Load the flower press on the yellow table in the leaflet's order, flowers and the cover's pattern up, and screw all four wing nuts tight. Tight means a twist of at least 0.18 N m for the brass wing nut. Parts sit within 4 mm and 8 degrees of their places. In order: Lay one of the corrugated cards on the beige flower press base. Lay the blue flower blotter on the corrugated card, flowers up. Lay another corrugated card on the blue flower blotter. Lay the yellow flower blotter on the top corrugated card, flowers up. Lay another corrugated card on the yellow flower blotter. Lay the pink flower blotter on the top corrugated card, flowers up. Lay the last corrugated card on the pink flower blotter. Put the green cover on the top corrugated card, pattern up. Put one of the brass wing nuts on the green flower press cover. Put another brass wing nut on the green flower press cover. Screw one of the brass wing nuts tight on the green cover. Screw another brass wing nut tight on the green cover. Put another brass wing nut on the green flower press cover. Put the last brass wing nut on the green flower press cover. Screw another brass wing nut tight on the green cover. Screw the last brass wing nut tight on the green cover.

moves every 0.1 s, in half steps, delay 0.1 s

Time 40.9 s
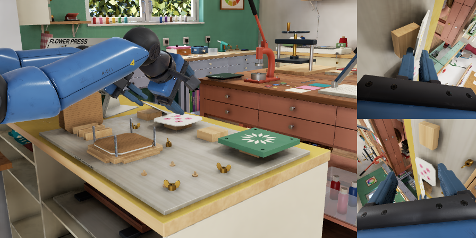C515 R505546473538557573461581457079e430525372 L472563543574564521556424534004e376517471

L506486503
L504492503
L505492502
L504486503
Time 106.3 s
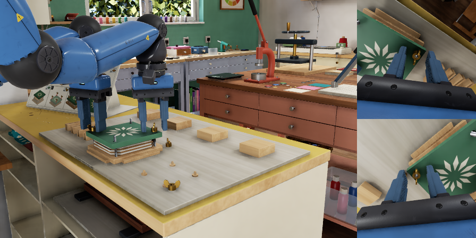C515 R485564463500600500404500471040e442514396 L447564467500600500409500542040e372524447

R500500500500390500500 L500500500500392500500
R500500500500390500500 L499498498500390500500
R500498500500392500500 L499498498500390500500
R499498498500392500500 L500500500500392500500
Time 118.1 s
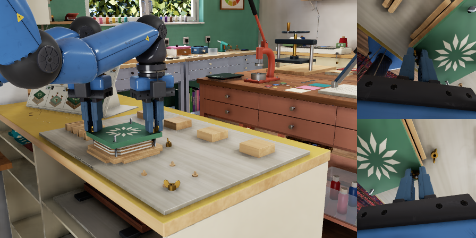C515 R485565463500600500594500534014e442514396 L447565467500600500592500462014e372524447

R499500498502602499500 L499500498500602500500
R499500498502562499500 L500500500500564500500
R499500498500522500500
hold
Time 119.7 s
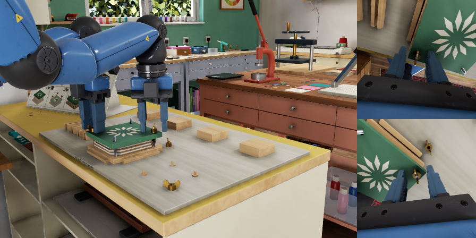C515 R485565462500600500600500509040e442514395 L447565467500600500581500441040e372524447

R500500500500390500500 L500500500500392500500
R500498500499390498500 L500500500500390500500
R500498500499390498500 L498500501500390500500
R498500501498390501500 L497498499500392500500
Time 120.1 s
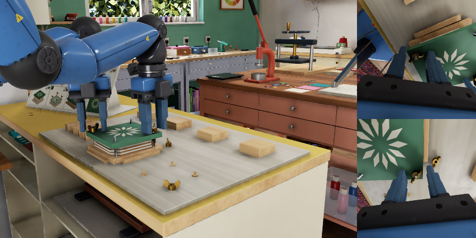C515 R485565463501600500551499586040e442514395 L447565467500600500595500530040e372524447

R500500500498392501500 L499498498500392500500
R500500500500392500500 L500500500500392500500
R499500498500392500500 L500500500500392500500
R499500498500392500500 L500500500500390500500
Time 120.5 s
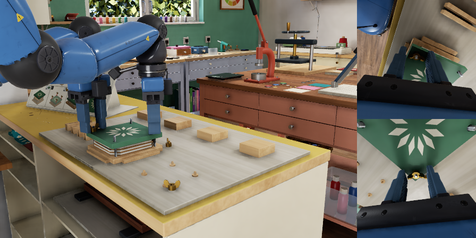C515 R485565463500600500481500598040e442514396 L447565467500600500551500586040e372524446

R500498500500392500500 L500500500500390500500
R500498500500390500500 L500500500500392500500
R500500500499390498500 L500500500498392501500
R500500500499392498500 L500498500498390501500
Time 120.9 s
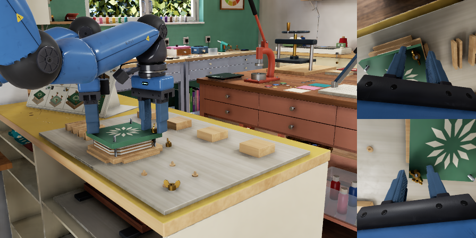C515 R485565463500600500409500542040e442514396 L447565467500600500461500592040e372524447

R500500500500392500500 L500498500500390500500
R500498500500392500500 L500500500502392499500
R500498500500392500500 L499500498500392500500
R498500501500390500500 L499498498499392498500
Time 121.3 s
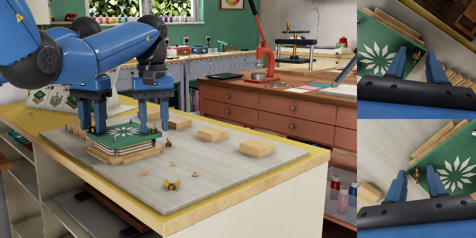C515 R485565463500600500404500471040e442514396 L447565467500600500409500542040e372524447

R500500500499390498500 L500498500499392498500
R499500498499390498500 L500500500500390500500
R499500498500392500500 L500500500500390500500
R500500500500392500500 L500500500500392500500
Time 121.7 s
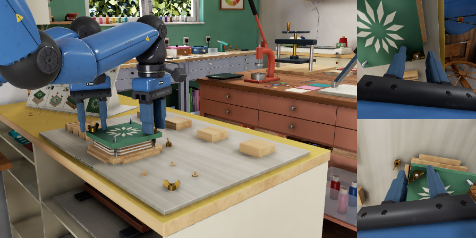C515 R485565463500600500457500410040e442514396 L447565467500600500408500461040e372524447

R500498500500390500500 L500500500500392500500
R500498500499390498482 L500500500500390500482
R500500500499392498500 L500500500500390500500
R498500501500400500500 L498498501500400500500
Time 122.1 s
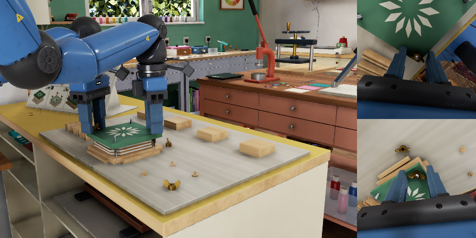C515 R485565463501600500539500408040e442514396 L447565467500600500467500406040e372524447

R500500500500438500500 L497498499500438500500
R500498500500478500500 L499500498500478500500
R499500498
R500500500500500500478 L500500500500500500490
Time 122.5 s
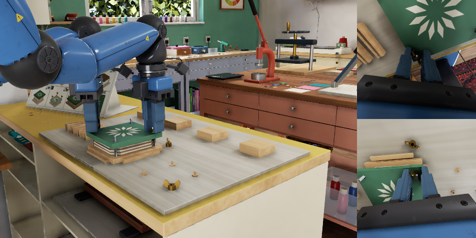C515 R485565463500600500571500429022e442514396 L447565467500600500505500400022e372524447

L500500500500502500490
L500500500500502500493
L500500500500500500493
R500500500500506500500 L500500500500506500493
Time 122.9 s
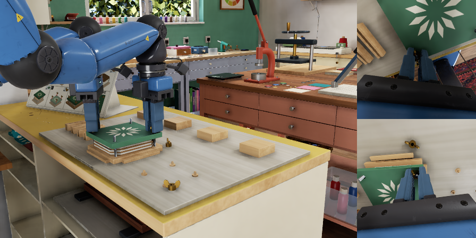C515 R485565463500600500571500429013e442514396 L447565467500600500505500400013e372524447

R500500500500536500500 L500500500500534500500
R500500500500568500500 L500500500500564500500
R500500500500580500500 L500500500500578500500
R500500500500582500500 L500500500500580500500
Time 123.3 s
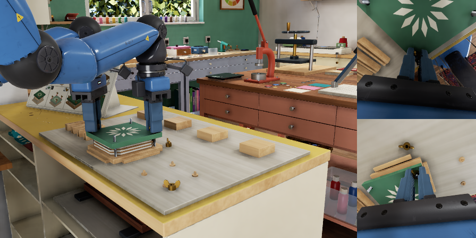C515 R485565463501600500542500409013e442514396 L447565467500600500472500404013e372524447

R500500500500582500500 L500500500500580500500
R500500500500582500500 L500500500500580500500
R500500500502582499500 L500500500500580500500
R500500500502582499500 L500500500500582500500
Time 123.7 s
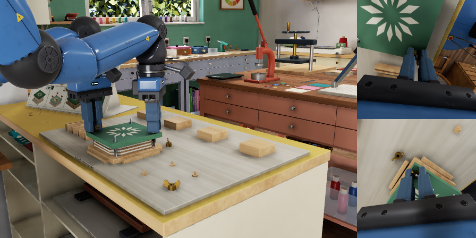C515 R485565463500600500481500402013e442514396 L447565467500600500422500438013e372524447

R500500500501582502500 L500500500500582500500
R498500501501584502500 L500500500500580500500
R498500501502584499500 L500500500500580500500
R500500500502582499500 L500500500500582500500
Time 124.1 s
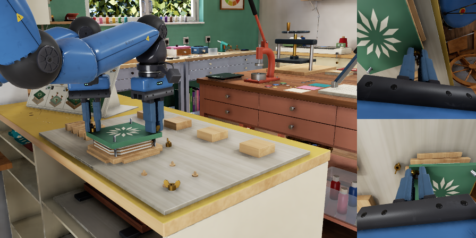C515 R485565462500600500426500432013e442514396 L447565467500600500400500495013e372524447

R500500500500582500500 L500500500500582500500
R501500502500584500500 L500500500500582500500
R499500503500586500500 L499500498500582500500
R501500502502586499500 L499500498500582500500
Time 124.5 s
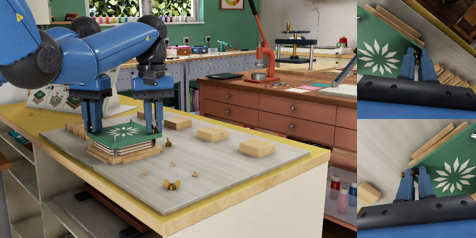C515 R485565462500600500401500488013e442514396 L447565467500600500415500553013e372524447

R501500502502584499500 L501500497500582500500
R499500503502580499500 L499500498500578500500
R499500503502552499500 L498500496500550500500
L498500496500520500500
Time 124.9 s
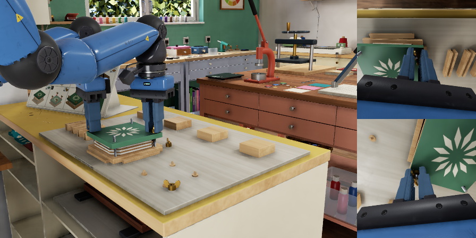C515 R485565462501600500410501543014e442514396 L447565468500600500456500590013e372524447

hold
hold
R500500504503506501526 L500500496500504500527
hold
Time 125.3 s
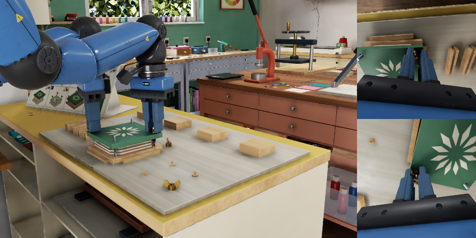C515 R485565462500600500411501546014e441514396 L447565468500600500459500591013e372524447

R500500504502504499500
hold
hold
R500500500 L498500501
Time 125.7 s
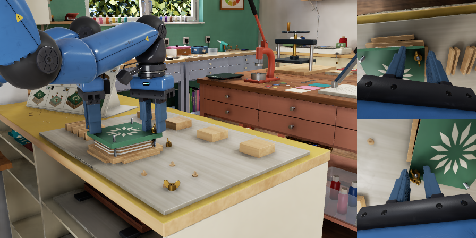C515 R485565463501600500412500547036e442514396 L447565467500600500460500592040e372524446

R499498498500494500500 L498500501500494500500
R499496498500456500500 L500498500500458500500
R500496500500416500500 L500494500500418500500
R500496500500398500500 L499494498500400500500
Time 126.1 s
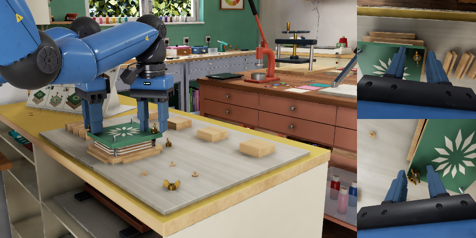C515 R485565463501600500403500526040e441514396 L447565467500600500441500581040e372524447

R500496500500396500500 L500496500500398500500
R500496500500396500500 L500496500500398500500
R500494500499396498500 L500494500500398500500
R500494500499396498500 L500494500499398498500
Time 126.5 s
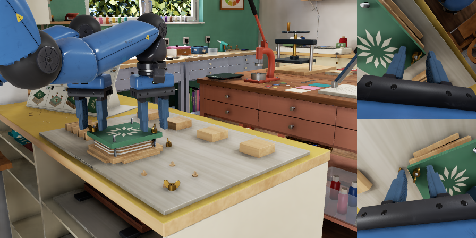C515 R485564463500600501414500449040e442514396 L447564467500600500401500515040e372524447

R499496498500396500500 L500496500499398498500
R500496500500394500500 L500496500500398500500
R500496500499394498500 L500494500500400500500
R500494500499396498500 L499494498500400500500
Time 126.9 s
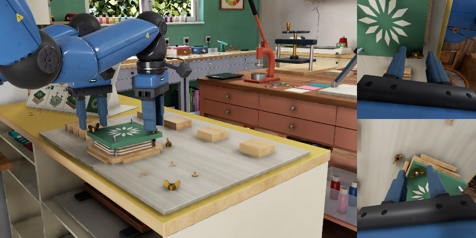C515 R485563463500600501478501403040e442514396 L447563467500600500419500441040e372524447

R499494498498404501500 L499494498500404500500
R499488498500440500500 L498488501501442497500
R500484496499482498503 L495478503502486495500
R501484481498512492500 L486472507505510488500
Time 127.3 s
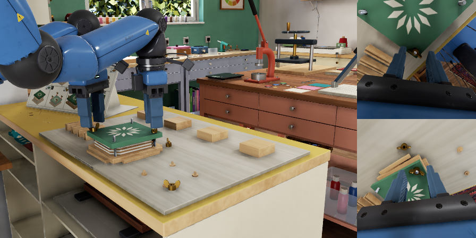C515 R485561462501600500533500406040e442514396 L447561467501600501461501408040e372524447

R501486468497524486500 L479470511509522479500
R502490461495530482500 L475470513514526475500
R503494458495530482500 L475470513515526476500
R506498454497530481500 L481476512514528479500
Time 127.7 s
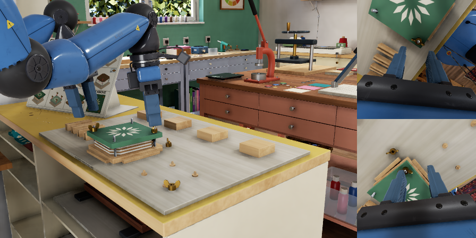C515 R486558455511599497515495401043e439517392 L442554470518598507448515416040e363526444

R509500452497530481500 L492482511513530482500
R512502449495530482500 L505486509513532486500
R514504445493530483500 L514490509513534491500
R515506442495530482500 L517492507514534493500
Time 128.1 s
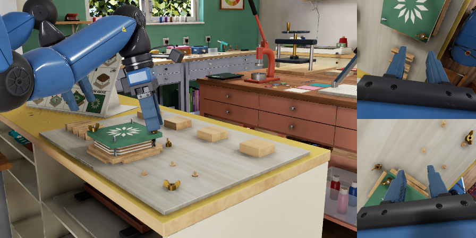C515 R488558443524596488488491401043e433521383 L442550472533594511431532435040e353527442

R514506441495530482500 L521494505515534494500
R514506441495530482500 L525498505514534497500
R514506441494530480500 L529500503515536499500
R513506443494530480500 L531500504515536499500
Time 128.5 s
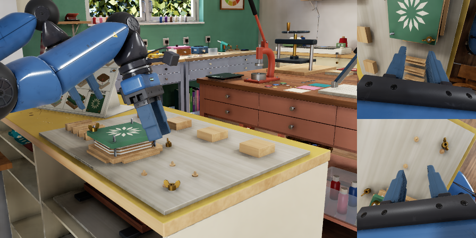C515 R491560431533592480467491406043e430523378 L446549473538592512419539457040e354527442

R513506446495530482500 L533502503514534502500
R510508450495530482500 L536504504514534502500
R509508452495530482500 L536504504514534502500
R507508453495530482500 L536504504515534503500
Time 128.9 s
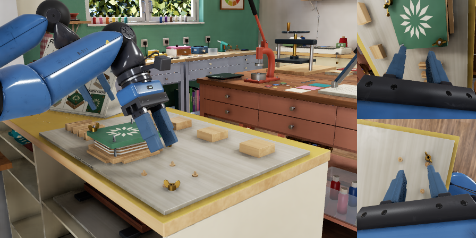C515 R493561419539586468445494416043e427525373 L454550474541591511410542485040e359526444

R508506455495528482500 L538504503515534503500
R506506463497522486500 L539504502515534503500
R503504476497516490500 L538506500516534505500
R502502487 L538506500514536506500
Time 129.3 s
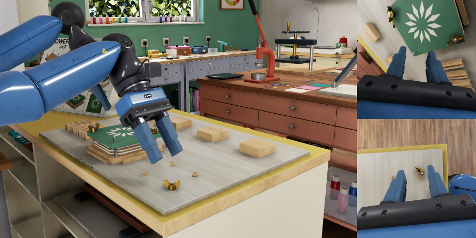C515 R495563410542580458429500430043e425526370 L464551475541591511409538517040e368525446

L539508502513536504500
R500500500500500500500 L539508502513534504500
L538508500513534507500
L538508500512534510500
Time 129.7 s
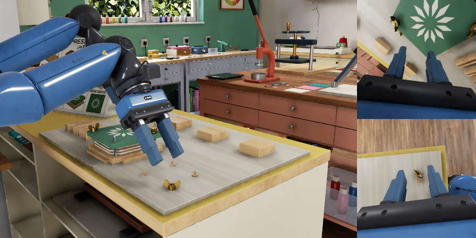C515 R495563410542580457428500430043e425526369 L472553475540591510415532542040e374523447

L538508498512536510500
L538510498512536510500
L538512498508534511500
L537512497507532514500
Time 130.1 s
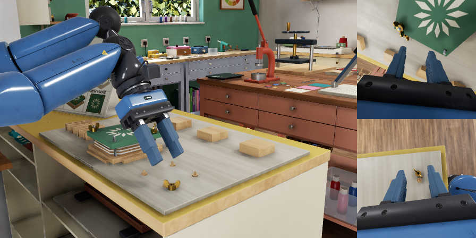C515 R495563410542580457429500430043e425526369 L480556475535593508428521566040e383520450

L535514493507532517500
L531516491502530521500
L528518490500526525500
L528518488499524528500
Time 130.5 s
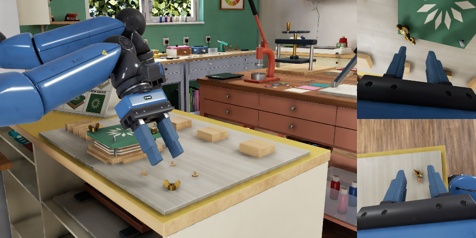C515 R495563410542580457429500430043e425526369 L488559473522597504443510582040e396513452

L524518490497524529500
L519514493497518524500
L512510494498512517500
L506504495500508509500
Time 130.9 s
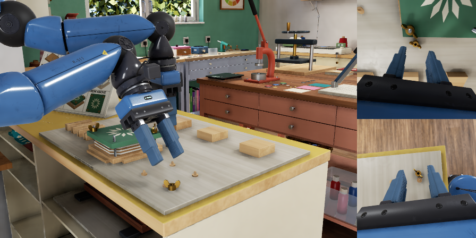C515 R495563410542580457429500430043e425526369 L493563471503600500456501590040e412500454

hold
hold
hold
hold
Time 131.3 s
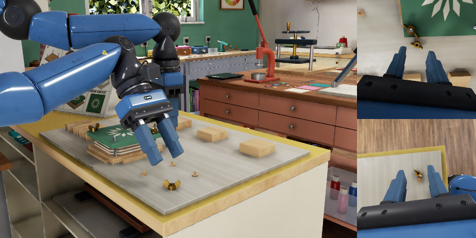C515 R495563410542580457429500430043e425526369 L493563471500600500458500591040e415497454

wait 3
R500500500
hold
hold
R503508496 L500510500
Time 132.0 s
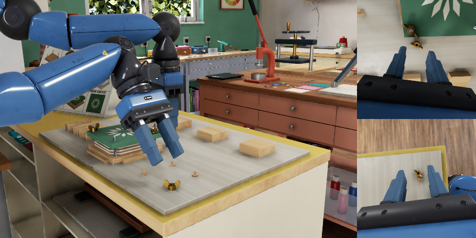C515 R495563410542580457429500430043e425526370 L493563471500600500458500591040e415497454

R506516495 L500520500
R509528491 L500532500
R510536488 L500542500498500501500
R510538488 L498544501
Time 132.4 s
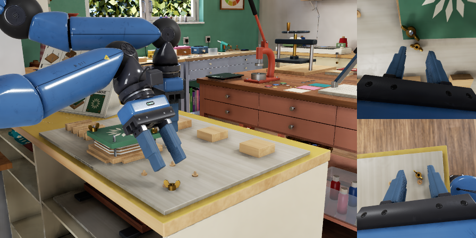C515 R496567409542580457428500430043e425526369 L493568471500600500458500591040e416496454

R509532491 L498538501
R506524495 L500526500
R503514496 L500516500
R501506497
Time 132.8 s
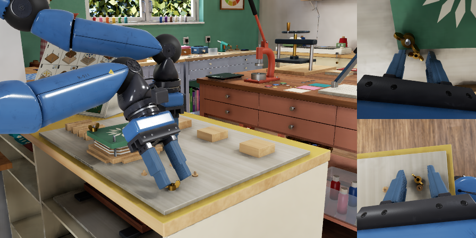C515 R498574407542580457428500430043e425526368 L493576471499600499458500591040e419492455

L499502498
hold
R500498500500500500460 L500500500500498500460
R500498500500500500460
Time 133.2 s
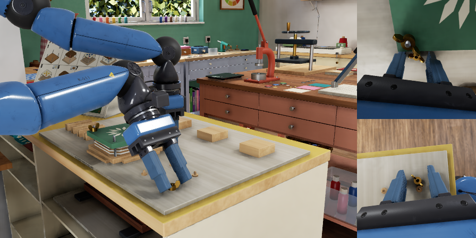C515 R499575406542580457428500430043e425526368 L493577471500600499458500591040e420491455

R500500500500500500460
hold
hold
R498498501500500500468
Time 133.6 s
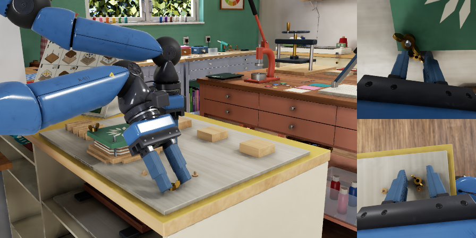C515 R499575406542580457428500430032e425526368 L493577471500600499457500590030e420491455

hold
hold
R500498500 L500496500
R500486500 L500486500
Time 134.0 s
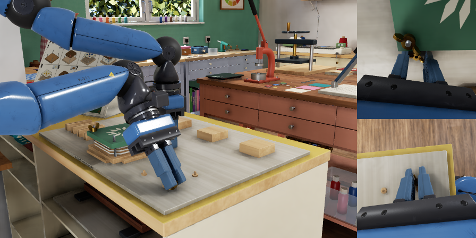C515 R498575406542580457428500430013e425526368 L493577471500600499457500590030e420491455

R497474504500498500500 L498474501500498500500
R488470515500486500500 L493468504500486500500
R478472527500472500500 L490466507500472500500
R475478534500464500500 L489470508500464500500
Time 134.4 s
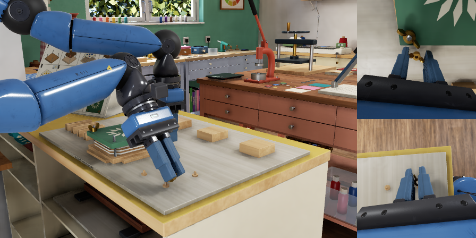C515 R497570408544580459432500427013e424526367 L493572471500600500453500588030e417495455

R474482536500462500500 L487476509500462500500
R472484537500462500500 L488480511500464500500
R472486537500462500500 L488484511500464500500
R472486537500462500500 L489484510500464500500
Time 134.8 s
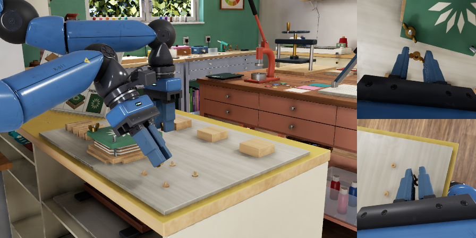C515 R492566416554580473455500411013e420527363 L490567473500600500431501572030e412499455

R472486537500462500500 L489486508501464502500
R472486537500462500500 L489486508500464500500
R472488537500462500500 L489488508500464500500
R470488538500462500500 L489490508500462500500
